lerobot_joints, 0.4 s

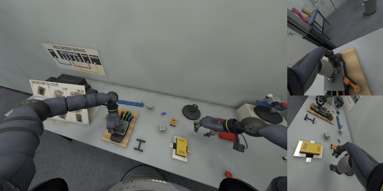R joints 61 97 -93 127 92 -28 -30, 340 -329 143, 0 0 -100, 64 77 -1, 30, tips 15 24 125, 24 70 125, 7 70 125, -10 40 66, -21 39 60. L joints 70 38 -100 89 103 -90 -130, 396 199 66, 0 -1 -100, 100 0 0, 17, tips 16 -30 124, 24 -63 125, 6 -62 125, -10 -43 56, -22 -42 51. Torso joints 799. Base. Head 0 48. Camera 129 0 689, 67 0 -74, 0 -100 0
{"right_j1.pos": 60.5, "right_j2.pos": 97.3, "right_j3.pos": -93.4, "right_j4.pos": 127.2, "right_j5.pos": 91.8, "right_j6.pos": -27.9, "right_j7.pos": -30.5, "right_grip.pos": 31, "right_thumb_x.pos": 15.3, "right_thumb_y.pos": 24.4, "right_thumb_z.pos": 124.5, "right_index_x.pos": 24.1, "right_index_y.pos": 69.6, "right_index_z.pos": 125.4, "right_middle_x.pos": 6.6, "right_middle_y.pos": 69.6, "right_middle_z.pos": 125.4, "right_ring_x.pos": -9.9, "right_ring_y.pos": 40.4, "right_ring_z.pos": 65.7, "right_little_x.pos": -21.2, "right_little_y.pos": 39.0, "right_little_z.pos": 59.8, "left_j1.pos": 69.7, "left_j2.pos": 38.0, "left_j3.pos": -99.7, "left_j4.pos": 89.4, "left_j5.pos": 103.3, "left_j6.pos": -90.2, "left_j7.pos": -130.0, "left_grip.pos": 18, "left_thumb_x.pos": 16.2, "left_thumb_y.pos": -30.2, "left_thumb_z.pos": 124.1, "left_index_x.pos": 24.3, "left_index_y.pos": -63.4, "left_index_z.pos": 124.8, "left_middle_x.pos": 5.8, "left_middle_y.pos": -61.6, "left_middle_z.pos": 125.0, "left_ring_x.pos": -9.8, "left_ring_y.pos": -42.9, "left_ring_z.pos": 55.7, "left_little_x.pos": -21.8, "left_little_y.pos": -41.6, "left_little_z.pos": 51.1, "t1.pos": 799.2, "forward.pos": 0.0, "left.pos": 0.0, "turn_left.pos": 0.0, "pan.pos": 0.0, "tilt.pos": 47.9}

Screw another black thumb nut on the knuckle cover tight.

{"right_j1.pos": 60.5, "right_j2.pos": 97.2, "right_j3.pos": -93.4, "right_j4.pos": 127.2, "right_j5.pos": 91.5, "right_j6.pos": -27.9, "right_j7.pos": -30.2, "right_grip.pos": 32, "right_thumb_x.pos": 15.5, "right_thumb_y.pos": 24.0, "right_thumb_z.pos": 124.6, "right_index_x.pos": 24.1, "right_index_y.pos": 68.8, "right_index_z.pos": 125.4, "right_middle_x.pos": 6.6, "right_middle_y.pos": 69.6, "right_middle_z.pos": 125.4, "right_ring_x.pos": -10.0, "right_ring_y.pos": 40.3, "right_ring_z.pos": 65.3, "right_little_x.pos": -21.5, "right_little_y.pos": 39.7, "right_little_z.pos": 59.0, "left_j1.pos": 75.0, "left_j2.pos": 30.1, "left_j3.pos": -109.4, "left_j4.pos": 95.4, "left_j5.pos": 89.1, "left_j6.pos": -98.7, "left_j7.pos": -155.3, "left_grip.pos": 2, "left_thumb_x.pos": 13.7, "left_thumb_y.pos": -39.7, "left_thumb_z.pos": 121.1, "left_index_x.pos": 23.2, "left_index_y.pos": -57.5, "left_index_z.pos": 123.7, "left_middle_x.pos": 6.1, "left_middle_y.pos": -56.6, "left_middle_z.pos": 123.0, "left_ring_x.pos": -10.2, "left_ring_y.pos": -42.6, "left_ring_z.pos": 55.7, "left_little_x.pos": -21.2, "left_little_y.pos": -40.7, "left_little_z.pos": 51.8, "t1.pos": 799.8, "forward.pos": 0.0, "left.pos": 0.1, "turn_left.pos": 0.0, "pan.pos": 0.0, "tilt.pos": 47.9}
